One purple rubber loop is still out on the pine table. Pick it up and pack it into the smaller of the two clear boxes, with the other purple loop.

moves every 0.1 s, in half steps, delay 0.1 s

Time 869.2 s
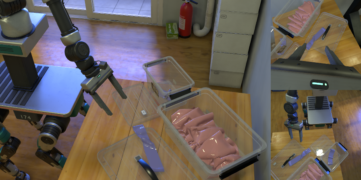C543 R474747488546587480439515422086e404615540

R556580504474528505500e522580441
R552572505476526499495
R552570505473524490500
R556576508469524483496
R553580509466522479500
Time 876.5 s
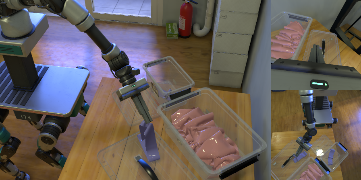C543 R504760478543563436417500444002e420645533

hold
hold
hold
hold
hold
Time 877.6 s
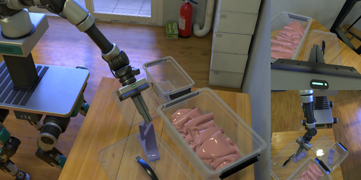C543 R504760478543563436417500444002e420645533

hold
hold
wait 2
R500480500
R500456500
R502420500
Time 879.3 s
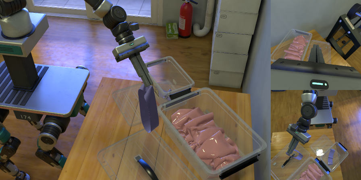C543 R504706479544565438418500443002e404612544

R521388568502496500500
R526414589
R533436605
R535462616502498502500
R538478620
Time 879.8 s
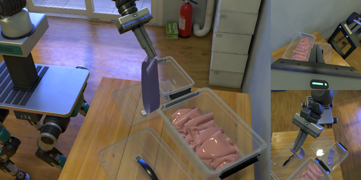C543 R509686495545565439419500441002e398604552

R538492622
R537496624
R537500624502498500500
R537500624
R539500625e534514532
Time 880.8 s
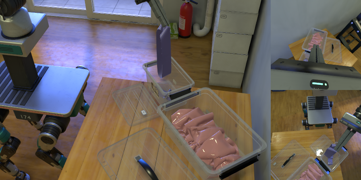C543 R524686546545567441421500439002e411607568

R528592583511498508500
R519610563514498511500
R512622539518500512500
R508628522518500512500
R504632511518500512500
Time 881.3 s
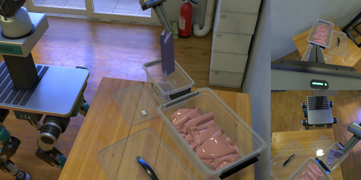C543 R529707560541574447421500439002e422618573

R501634504516498512500
R500634500516500512500
R500632500516500512500
R500632498516500512500
R500632498516500512500
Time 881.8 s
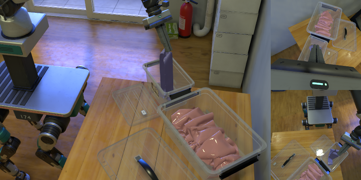C543 R529734561534583456421500439002e430631569

R500632500514500511500
R500632502514500511500
R500632502514498511500
R498630500516498510500
R500620500514500509500
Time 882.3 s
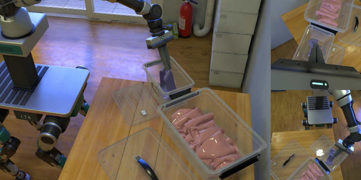C543 R529761561526590465421499439002e437650566

R500608500511500506500
R500596500
R500588500
R500574500
R500562500
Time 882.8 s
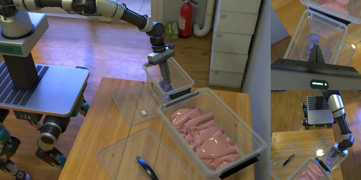C543 R529783561523593471421500439002e440668565

R500540500
hold
hold
hold
hold
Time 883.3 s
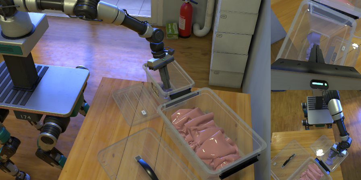C543 R529789561523593470421500439002e441674567

hold
R500500500500500500540
R500500500500500500540
R500500500500500500540
R500500500500500500540
R500500500500500500540
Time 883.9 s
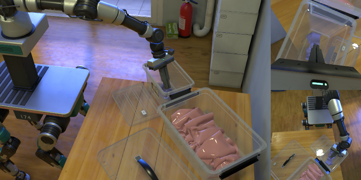C543 R529789561523593470421500439003e441674567

R500500500500500500540
hold
hold
R500494500
R500480500498500498500
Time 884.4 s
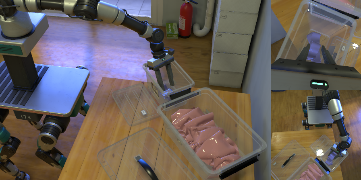C543 R529789561523593470421500439052e441674567

R498458502495500497505
R497430504491500494500
R495406505489500492504
R495388505488500489500
R489378506486502489504
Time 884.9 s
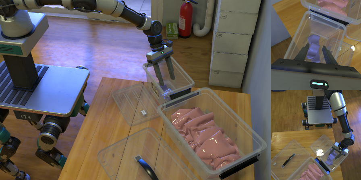C543 R529777561527590466421500438061e440664567

R482376508484502490500
R473378511484502490503
R469386514486500491500
R465400513488500491500
R467422510489500494500
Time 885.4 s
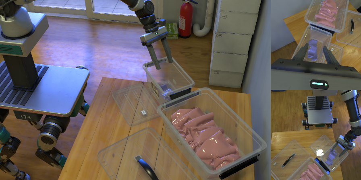C543 R524752564534584457421500439068e435641571

R476446507
R487472505496500497500
R493488503
R498498502
hold
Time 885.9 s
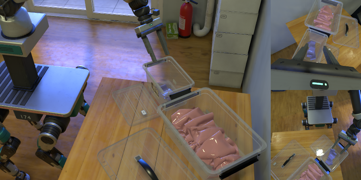C543 R520744565536581454421501439068e431631573

hold
hold
hold
hold
hold
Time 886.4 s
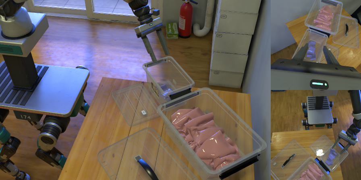C543 R520744565536581454421501439068e431631573

hold
hold
hold
hold
hold
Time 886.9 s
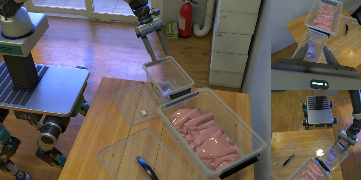C543 R520744565536581454421500439068e431631573

done
